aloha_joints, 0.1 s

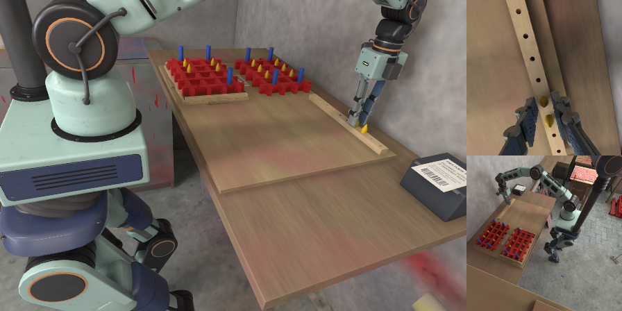R joints 6 57 15 59 -14 66 -82, 679 9 916, 0 -1 -100, 100 0 0, 24. Torso joints 362. Base. Camera 64 -506 1273, 35 73 -59, 93 -36 10
[0.107, 0.990, 0.259, 1.023, -0.247, 1.159, -1.434, 0.17, 0.362, 0.000, 0.000, 0.000]

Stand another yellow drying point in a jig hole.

[0.107, 0.990, 0.259, 1.023, -0.246, 1.159, -1.434, 0.00, 0.362, 0.000, 0.000, 0.000]
